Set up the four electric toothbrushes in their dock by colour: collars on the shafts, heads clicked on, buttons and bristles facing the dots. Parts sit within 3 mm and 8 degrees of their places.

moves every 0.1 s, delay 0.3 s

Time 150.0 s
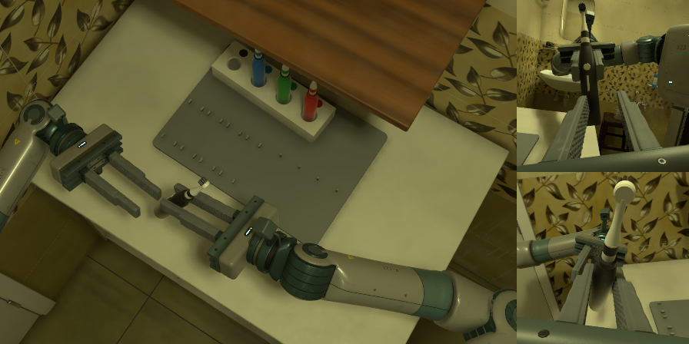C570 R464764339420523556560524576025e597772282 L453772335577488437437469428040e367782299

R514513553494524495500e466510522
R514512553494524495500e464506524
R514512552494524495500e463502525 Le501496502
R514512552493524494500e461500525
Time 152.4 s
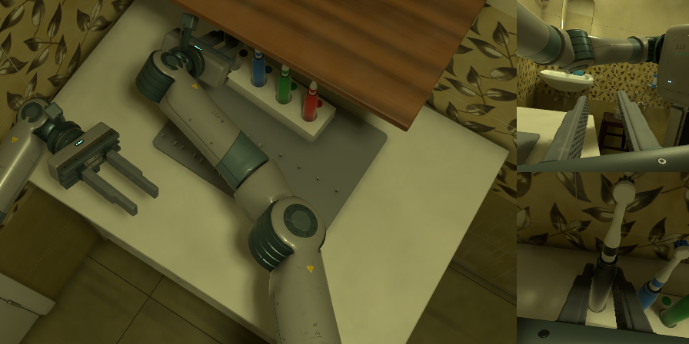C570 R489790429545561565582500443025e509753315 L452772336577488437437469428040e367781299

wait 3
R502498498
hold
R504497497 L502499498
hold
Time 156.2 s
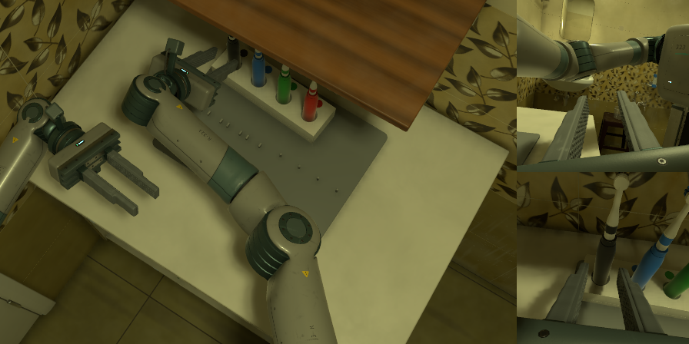C570 R480794415546561565582500443039e511761313 L452772336577488437437469428040e367781299

R491490484
hold
hold
hold
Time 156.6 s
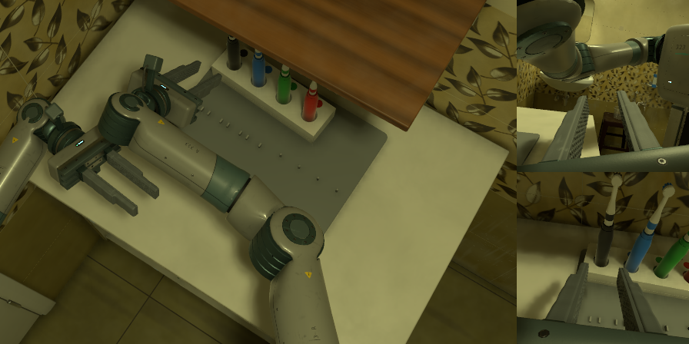C570 R475790407546561565582499443039e511762313 L452772336577488437437469428040e367781299

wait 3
R500499499
hold
hold
R501499499
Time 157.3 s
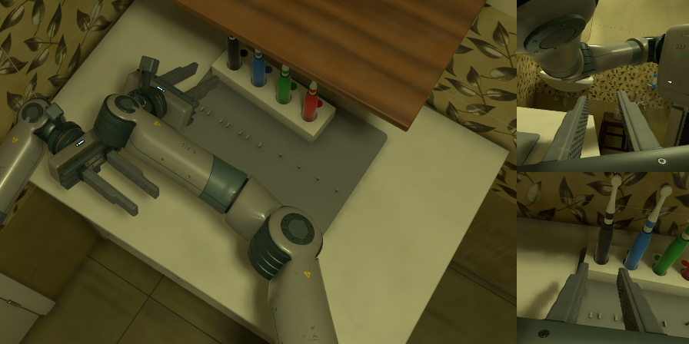C570 R474790407546561565582499442039e511762313 L452772336577488437437469428040e367781299

hold
hold
hold
hold
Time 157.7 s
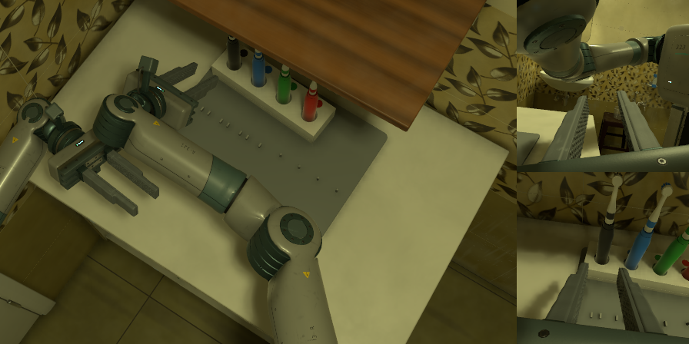C570 R474790407546561565582499442039e511762313 L452772336577488437437469428040e367781299

R501499499
hold
hold
hold
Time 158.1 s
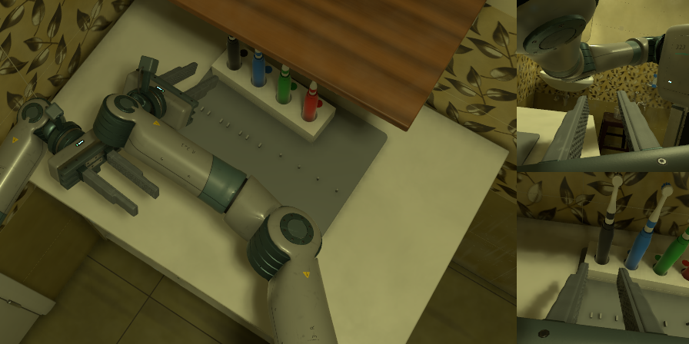C570 R474790407546561565582499442039e511762313 L452772336577488437437469428040e367781299

done
